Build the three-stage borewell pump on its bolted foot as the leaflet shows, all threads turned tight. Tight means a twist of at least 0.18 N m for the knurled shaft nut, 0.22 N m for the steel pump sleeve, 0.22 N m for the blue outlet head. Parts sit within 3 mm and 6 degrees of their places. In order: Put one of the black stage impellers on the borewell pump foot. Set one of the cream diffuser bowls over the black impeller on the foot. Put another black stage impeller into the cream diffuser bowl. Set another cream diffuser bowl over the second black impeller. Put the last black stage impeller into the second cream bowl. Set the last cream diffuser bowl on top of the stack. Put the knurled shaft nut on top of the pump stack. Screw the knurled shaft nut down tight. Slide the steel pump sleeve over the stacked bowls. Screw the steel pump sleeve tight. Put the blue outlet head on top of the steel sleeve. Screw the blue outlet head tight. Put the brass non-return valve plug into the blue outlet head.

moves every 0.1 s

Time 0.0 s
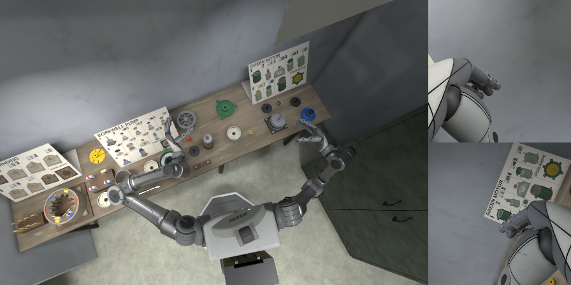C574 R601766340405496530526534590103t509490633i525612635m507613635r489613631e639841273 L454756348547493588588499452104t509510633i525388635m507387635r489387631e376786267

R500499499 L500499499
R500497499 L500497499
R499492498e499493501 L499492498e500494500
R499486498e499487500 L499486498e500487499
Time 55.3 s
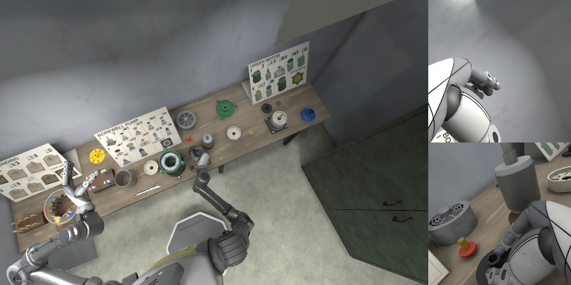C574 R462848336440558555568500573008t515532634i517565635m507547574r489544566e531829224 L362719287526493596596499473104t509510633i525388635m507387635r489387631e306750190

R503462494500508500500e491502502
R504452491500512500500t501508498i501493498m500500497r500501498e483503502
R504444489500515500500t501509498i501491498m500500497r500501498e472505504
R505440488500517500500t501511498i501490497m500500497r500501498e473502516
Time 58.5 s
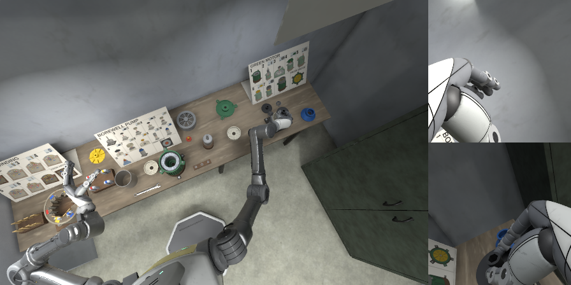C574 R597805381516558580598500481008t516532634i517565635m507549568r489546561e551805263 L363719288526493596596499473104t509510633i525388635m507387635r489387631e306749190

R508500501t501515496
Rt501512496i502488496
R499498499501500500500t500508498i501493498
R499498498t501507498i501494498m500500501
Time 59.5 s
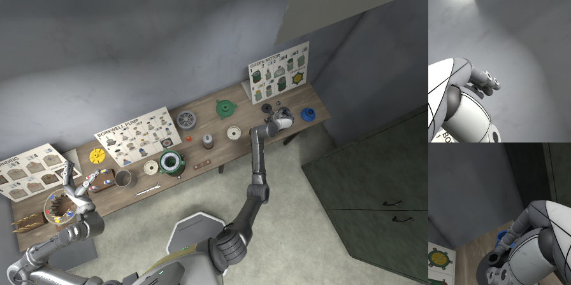C574 R598805381516557580598500480009t516532634i517566635m507548570r489546561e551805264 L363719287526493596596499473104t509510633i525388635m507387635r489387631e306750190

hold
hold
R500498499
R500499499
R500502500500499500500
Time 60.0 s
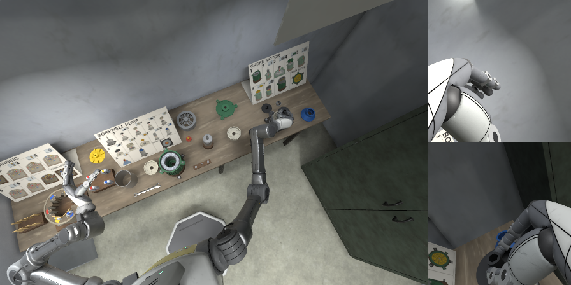C574 R598805381516557580598500480009t516532634i517566635m507548570r489546561e551805264 L363719287526493596596499473104t509510633i525388635m507387635r489387631e306750190

R500505501
R500508500500499500500
R500509499
R500511498
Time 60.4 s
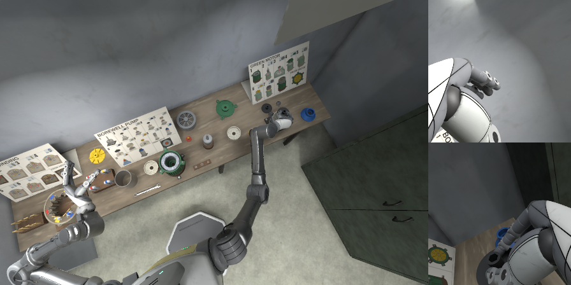C574 R598809382515557580598500481009t516532634i517566635m507548570r489546561e550805263 L363719287526493596596499473104t509510633i525388635m507387635r489387631e306750190

R500510498
R499510499
R499509499
R500506498
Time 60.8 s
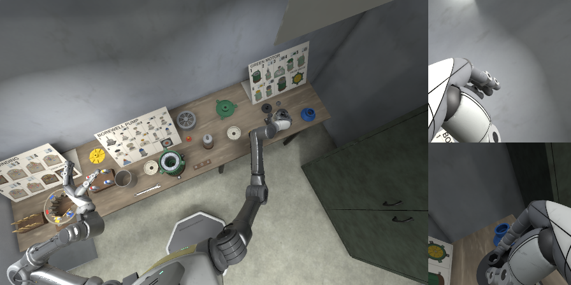C574 R598813382515557580598500481009t516532634i517566635m507548570r489546561e549806263 L363719287526493596596499473104t509510633i525388635m507387635r489387631e306750190

hold
hold
hold
hold
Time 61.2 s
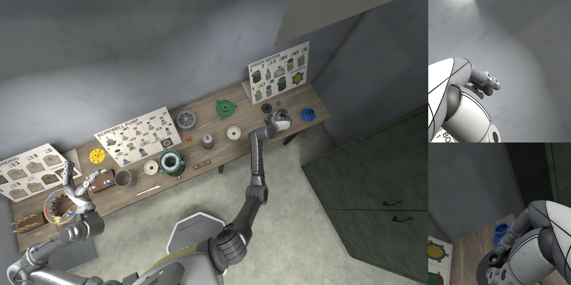C574 R598814382515557580598500481009t516532634i517566635m507548570r489546561e549807262 L363719287526493596596499473104t509510633i525388635m507387635r489387631e306750190

R499506499
R499514499e500501499
R500520499
R500520499
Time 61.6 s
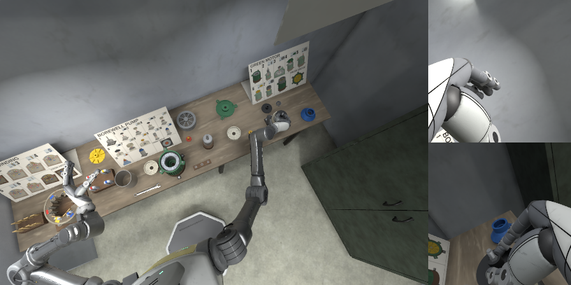C574 R598820382515557580598500481009t516532634i517566635m507548570r489546562e549807262 L363719287526493596596499473104t509510633i525388635m507387635r489387631e306750190

R499516498
R499511498
R500507498
R500505499
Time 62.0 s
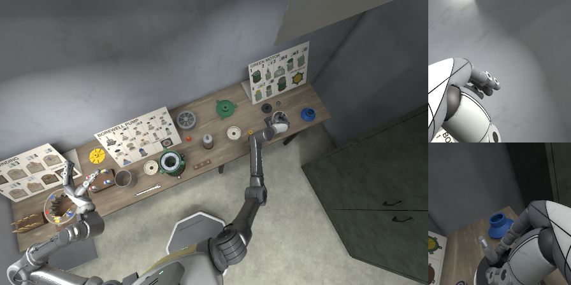C574 R598825382515557581598500481009t516532634i517566635m507548570r489546562e548808261 L363719287526493596596499473104t509510633i525388635m507387635r489387631e306750190

R500503499
hold
hold
hold
Lr500509501
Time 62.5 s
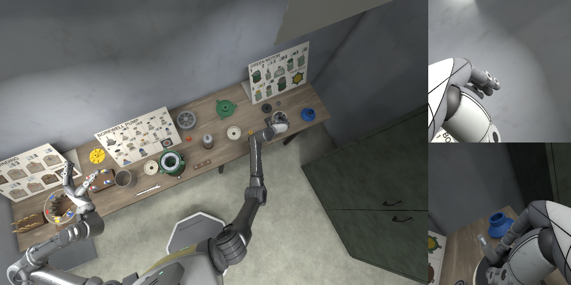C574 R598826382515557581598500481009t516532634i517566635m507548570r489546562e548808261 L362719287526493596596499473104t509510633i525388635m507387635r489387631e306750190

Lr499540495
Li501500500r500566467
Lr500557446
Lr502529451
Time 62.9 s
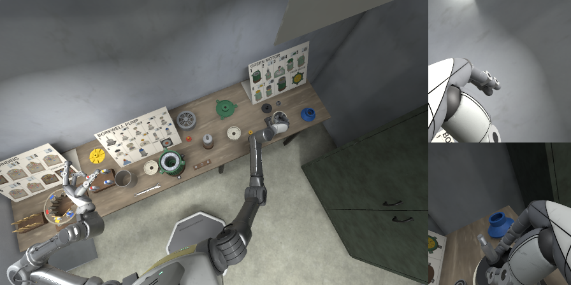C574 R598826382515557581598501481009t516532634i517566635m507548570r489546562e548808261 L363719287526493596596499474104t509510633i526388635m507387635r489456590e306750190

Lr501506473
hold
Lr500499494
Rt501508499i501491498 Lr500499496
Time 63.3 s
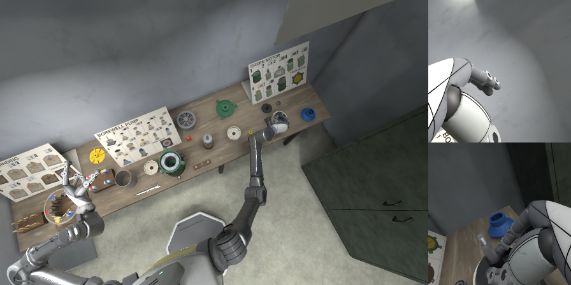C574 R598826382515557581598501481008t516532634i517566635m507548570r489546562e548808261 L363719287526493596596499473104t509510633i526388635m507387635r489457573e306750190

Rt501509498i502490497m500500499 L503502499500502498500
Rt501511498i502488497r500500499 L508507499498505494500
Rt501512497i502487496m500500498 L513513499497509490500e501504496
Rt501514496i501486495 L519519499496513485500e499504492
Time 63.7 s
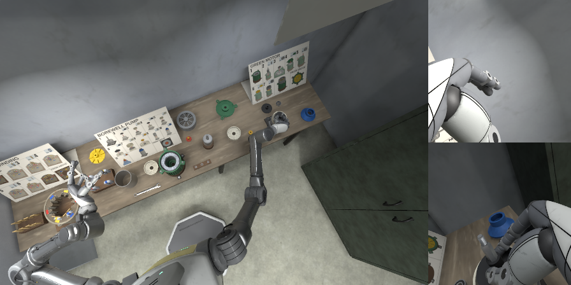C574 R598826382515557581598501481008t516532634i517565636m507548569r489546561e548808261 L367723287534493594593488465104t509510633i526388635m507387635r489456571e306751190

Rt502514496i502486495 L524523497495516480500e499507490
Rt501514496 L529526493493518474500e500510489
Rt501514496 L534527489490520468500e500510487
Rt501514496 L539525484488522461500e499511484
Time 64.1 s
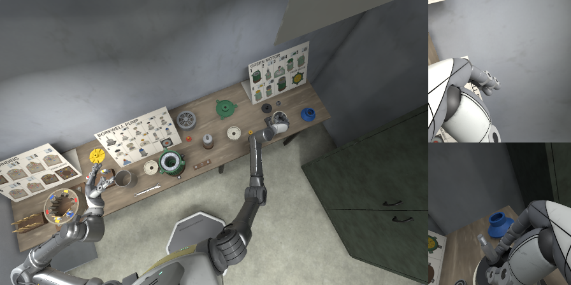C574 R598826382515557581598501481008t516533634i517565635m507548568r489546561e548808261 L380734284553485584569449448104t509510633i526388635m507387635r489456571e306755186

L541521479486522454500e499512482
L540514474483521447500e499512480
L537505470480520441500e500512478
L532494469477518435500e500512477
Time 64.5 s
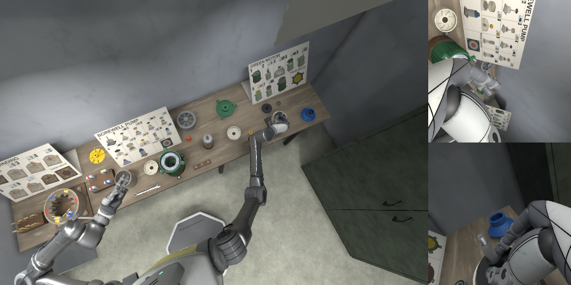C574 R598826382515557581598501481008t516533634i517565635m507548568r489546561e548808261 L396738273553462575495410457104t509510633i526388635m506387635r489456571e306761179

L523482470475516430500e501512475
L511472474473514426500e502512474
L496465481471512422500e502512473
L479462489470510419500e504513473
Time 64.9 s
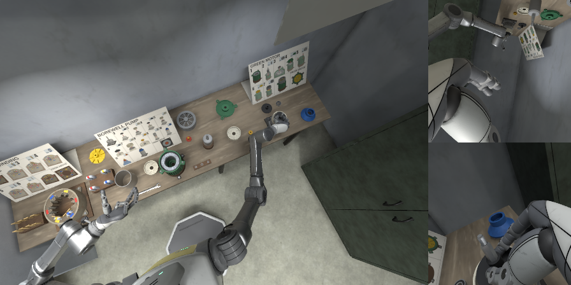C574 R598826382515557581598501481008t516533634i517565635m507548568r489546561e548808261 L397726264519456588410457498104t509510633i526388635m506387635r489456571e306765169

L462464499470507417500
L446471507470504416500
L432482513473501416500e509523478
L419497517476497416500e509521477
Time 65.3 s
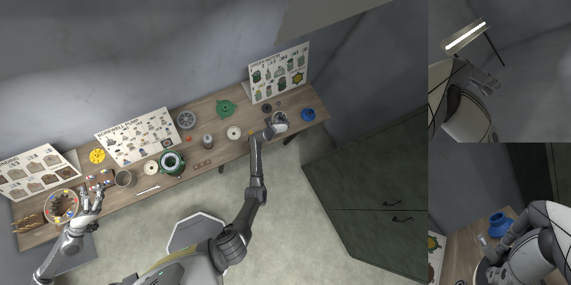C574 R598826382515557581598501481008t516533634i517565635m507548568r489546561e548808261 L372717269492497600427568496104t509510633i526388635m506387635r489456571e307767157

L412513517479492419500e509518479
L409530515481488422500e508514480
L411546509483484427500e508511480
L416558501486480433500e507507481
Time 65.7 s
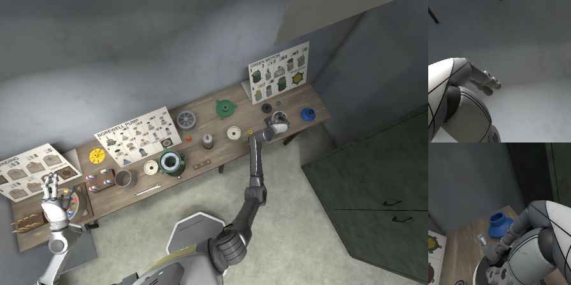C574 R598826382515557581598501481008t516533634i517565635m507548568r489546561e548808261 L336733275496535594527591467104t509510633i526388635m506387635r489456571e310772147

L424566493487476439500e506505483
L433570486488474446500e505503486
L445570480488474453500e504501487
L456566475489475461500e503500489
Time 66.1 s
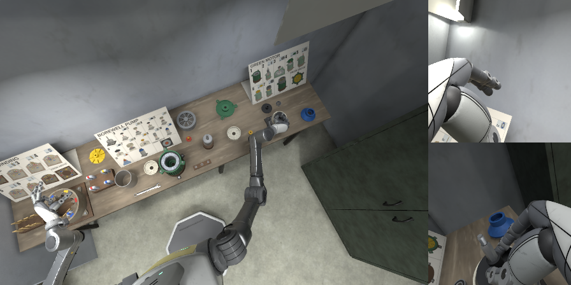C574 R598826382515557581598500481008t516533634i517565635m507548568r489546561e548808261 L310762269500553585589540476104t509510633i526388635m506387635r489456571e313773139

L467559473490477467500e502498490
L476550474491479474500e501499493
L483539477492483481500e501499497
L489529482494487487500e500499498
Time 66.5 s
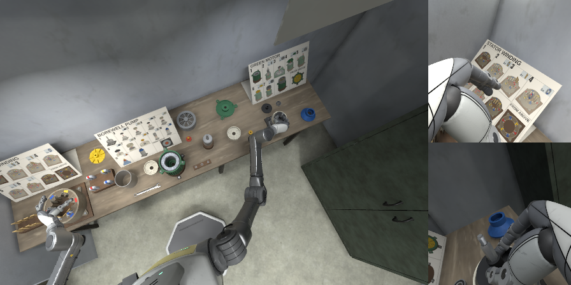C574 R598826382515557581598500481008t516533634i517565635m507548568r489546561e548808261 L300782259498562578600505498104t509510633i526388635m506387635r489456571e314774134

L493517488496492492500
Rt502512497i501488496 L497507494497496496500
Rt503514496i502486495
hold
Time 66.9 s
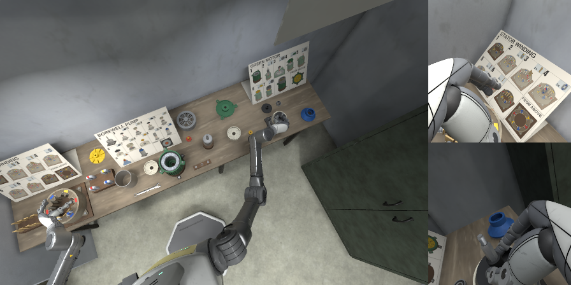C574 R598826382515557581598500481008t516533634i517565635m507548568r489546561e548808261 L299785257498565576600500504104t509510633i526388635m506387635r489456571e314773134

hold
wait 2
L501499498
hold
hold
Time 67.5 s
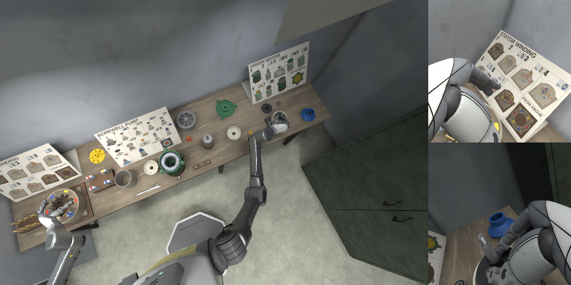C574 R598826382515557581598500481008t516533634i517565635m507548568r489546561e548808261 L299785257497565576600500504104t509510633i526388635m506387635r489456571e314773134

hold
Rt502509498i501491498 L508502504499503500500
Rt500502500i500498500 L518507510497507500500
Rt500499500i500501500 L529512517495512500500
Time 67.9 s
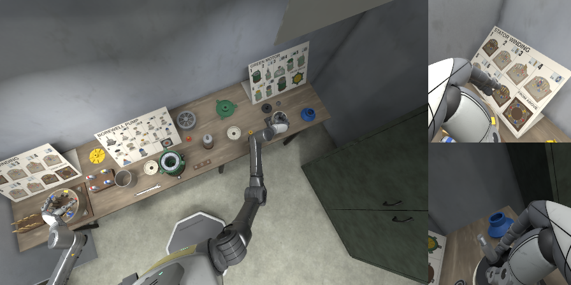C574 R598826382515557581598500481009t516532634i517566636m507548568r489546561e548808261 L304787260502567574600500497104t509510633i526388635m506387635r489456571e314773136

R500500499 L537516522494515501500e495503521
Rt500499499i500500499 L543519526493518501500e495504527
R500499498t500499500i500501500 L546520528492519502500e495506531
R499494491t499496500i500503500 L547521529492519502500e497509535
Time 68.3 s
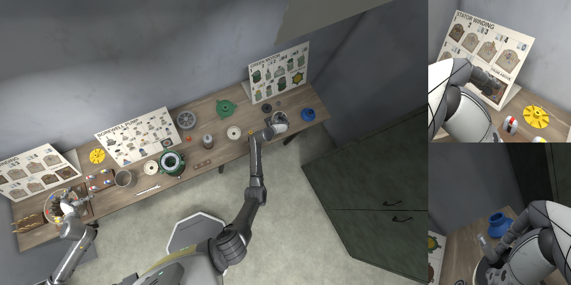C574 R597826381515557580598500481011t515531634i517568636m507548568r489546561e548808261 L322796271517575564596501473104t509510633i526388635m506387635r489456571e312776146

R497488483t499491500i500509499m500499504r500498504 L547521529492519502500
R495481476500499500500t499493500i499509499r500497507 L547521528492520503500
R491478473500498500500t499497500i499506500m500500506r500497507 L548520528492520503500
R482476473499494500500m499500507r500499506e509510475 L548521529492520504500e503510544
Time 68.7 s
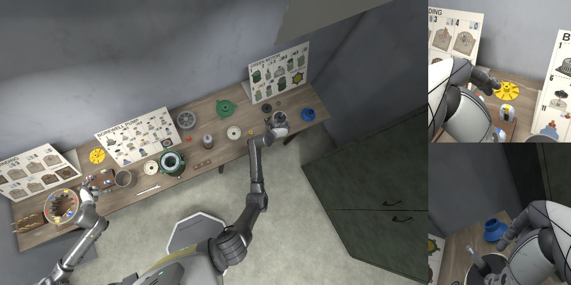C574 R594818372514558581599500483022t514524634i516577635m507548573r489543567e550812253 L343805282529582549585500448104t509510633i526388635m506387635r489456571e313781162

R472475474499490500500m499500507r500500504e510509474 L548521530493520504500e505508546
R463473476499486500500m500499505e510507474 L548521529494520505500e508509546
R458472476498483500500m500500502e510504476 L548521529494519505500e512509547
R456471476498482500500m500500502r500500501e512502479 L549521529494519506500e514508548
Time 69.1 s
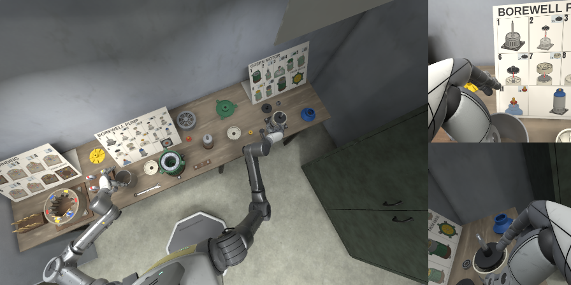C574 R578808362498559580600500503021t514525634i516577636m507547579r489543571e554815242 L363815294534589532568500426104t509510633i526388635m506387635r489456571e316785181

R455472477498482500500e513499483 L548521529495519506500e516506548
R455472477498481500500 L546520527496518506500
R455471477498481500500 L541517524496517506500
R455471477498481500500e513493494 L532513518497513505500
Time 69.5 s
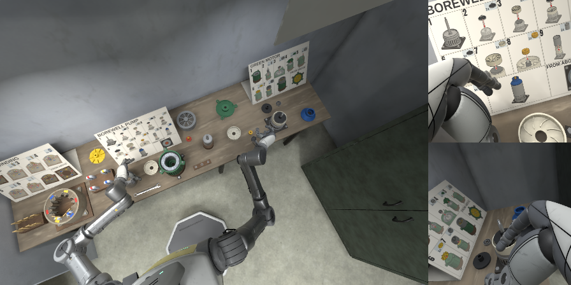C574 R559797353478561576596500528021t514525634i516577636m507547580r489543571e558815235 L381823304532593517547500412104t509510633i526388635m506387635r489456571e323787199

R455471477498482499500e515491498 L521508512499508503500
R457473478498483499500e513491502 L510504505500504501500
R461475480498484499500e510491505
R470481485498487500500e507492506 L500499499
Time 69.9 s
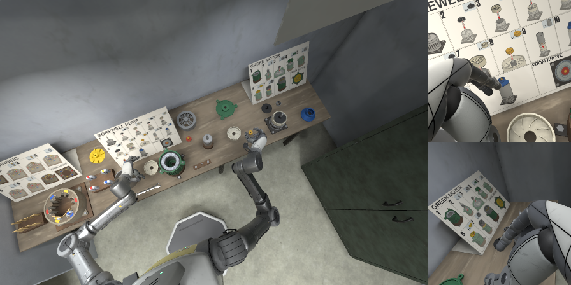C574 R542787345463564568588499548021t514525634i516577636m507547580r489543571e563812235 L385825306531594515542500409104t509510633i526388635m506387635r489456571e326787205

R480487490499491500500e505494505
R489493495
hold
hold
hold
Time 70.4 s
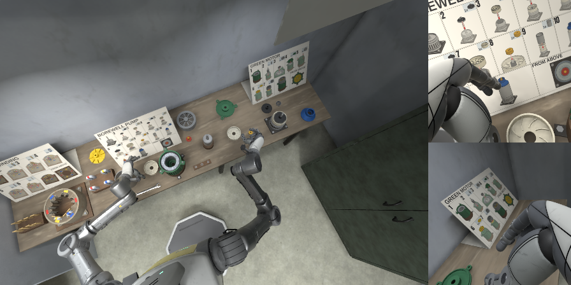C574 R538785344460564565585500553021t514525634i516577636m507547580r489543571e564811236 L385825306531594515542500409104t509510633i526388635m506387635r489456571e326787205

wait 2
L499499498
hold
L499500498
hold
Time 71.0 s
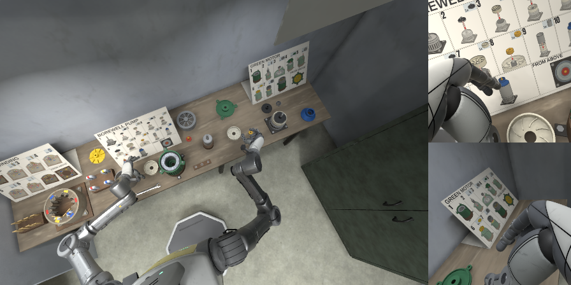C574 R538785344459564565585500553021t514525634i516577636m507547580r489543571e564811236 L385825306531594515542500409104t509510633i526388635m506387635r489456571e326787204

hold
L503509500
L506520502
L509529503
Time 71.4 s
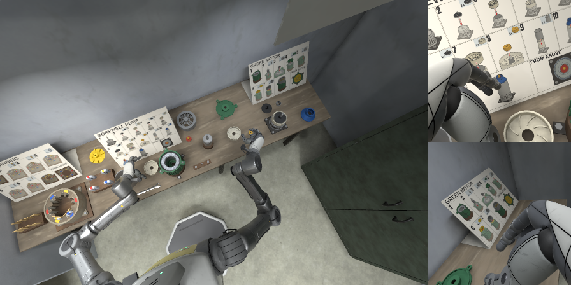C574 R538785344459564565585500553021t514525634i516577636m507547580r489543571e564811236 L386829307531594515542500409104t509510633i526388635m506387635r489456571e328790204

L509531504500500500500e514515503
L510533504e515515503
L510532503e515515502
L508526502
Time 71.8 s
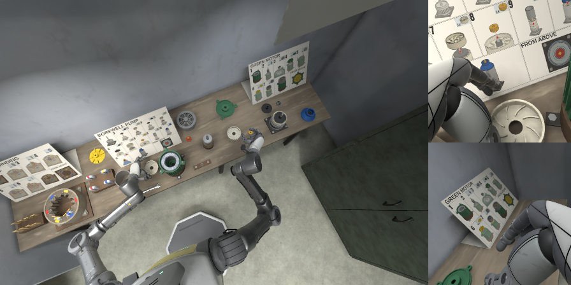C574 R538785344459564565585500553021t514525634i516577636m507547580r489543571e564811236 L390843309531594514542500409104t509510633i526388635m506387635r489456571e334796205

L506519502
L504515501
L504513500
L502507500
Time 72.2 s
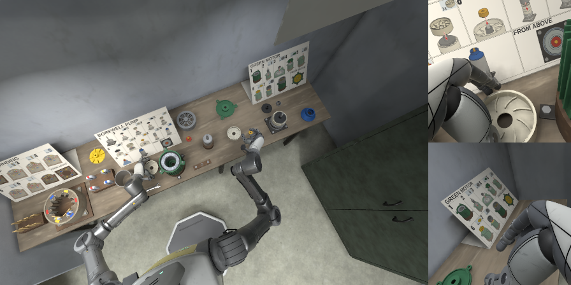C574 R538785344459564565585500553021t514525634i516577636m507547580r489543571e564811236 L393850310531594514542500409104t509510633i526388635m506387635r489456571e338800205

L501502499
L500499499
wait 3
Lt501495501i500504501m500504500
Lt501493501i500506501m500505500
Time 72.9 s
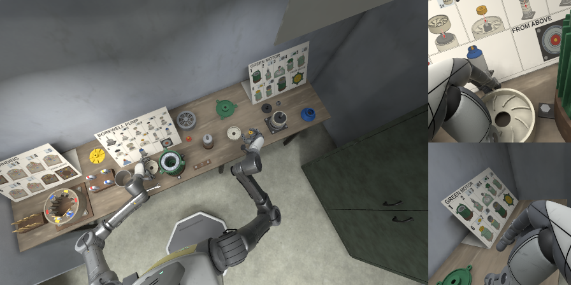C574 R538785344459564565585500553021t514525634i516577636m507547580r489543571e564811236 L393851310531594514542500409104t509509633i526388635m506388635r489456571e338801205

Lm500505500
Lt501496500i500504500m500505500
Lt501497500i500503500m500505500
Lt501497500i500503500m500505500
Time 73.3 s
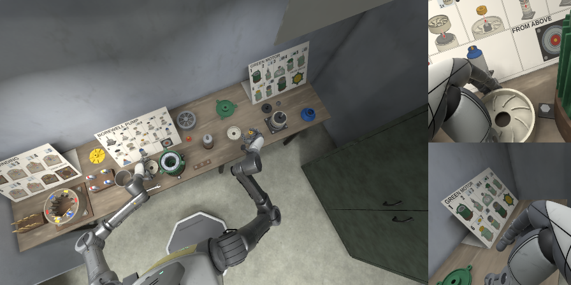C574 R538785344459564565585500553021t514525634i516577636m507547580r489543571e564811236 L393851310531594514542500409090t510502634i526395636m506395635r489456571e338801205

Lt501496500i500503500m500505500
Lt501496500i500503500m500505500
Lt500501500m501500500
Lt500497500i500499500m500501500
Lt500489501i500502500m500504500r500500498
Lt501482501i499506501m500508500r500500497
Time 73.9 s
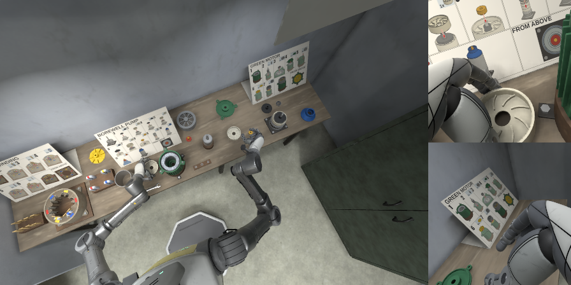C574 R538785344459564565585500553021t514525634i516577636m507547580r489543571e564811236 L393851310531594514542500409085t510499634i526398636m507398635r489456570e338801205

L500494499t501481501i499508501m500510500r500500497
L500485499t500482501i499509501m500511500r500500497
L499474499t500482501r500500497
L499466499500499500500t500482500r500500497e490485509
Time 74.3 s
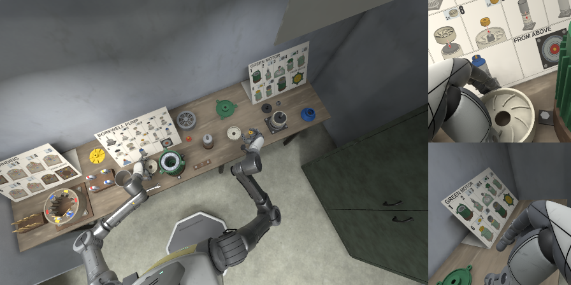C574 R538785344459564565585500553021t514525634i516577636m507547580r489543571e564811236 L393844310531594515542500409084t510499634i526399636m507398635r489456566e337799206

L499456498500498500500t500482500r500499497e489481511
L500447498500497500500t500482500i499507501r500499497e489478514
L500441499500497500500t500482500r500499497e490475517
L500439499499497500500t500482500r500499497
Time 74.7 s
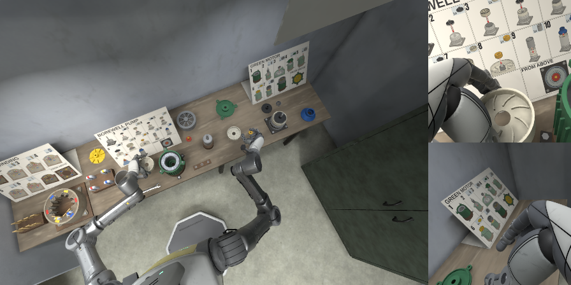C574 R538785344459564565585500553021t514525634i516577636m507547580r489543571e564811236 L393822310530594517546501411084t511499634i526399636m506398635r489455563e332791211

L501439499499498500500t500482500
L502440500500498500500t500482500r500499498
L507446502500497500500t500482500r500499499e500474525
L515455504499497500500t500482500e507476529
